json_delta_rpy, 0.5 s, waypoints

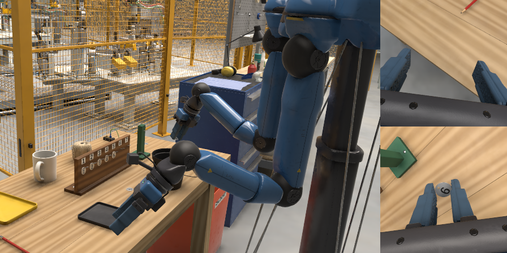R 423 -381 98, 39 -13 -91, -73 -64 -22, 24. L 500 394 123, 65 28 -71, 15 -96 -24, 94. Base. Camera 322 1268 635, 3 -96 -29, -100 -5 8

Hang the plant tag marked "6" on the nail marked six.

{"right": {"position": {"x": 107.6, "y": 171.5, "z": 34.8}, "rotation": {"roll": -12.1, "pitch": -12.7, "yaw": 10.1}, "grip": 0.21}, "left": {"position": {"x": 0.2, "y": -0.1, "z": -0.3}}}
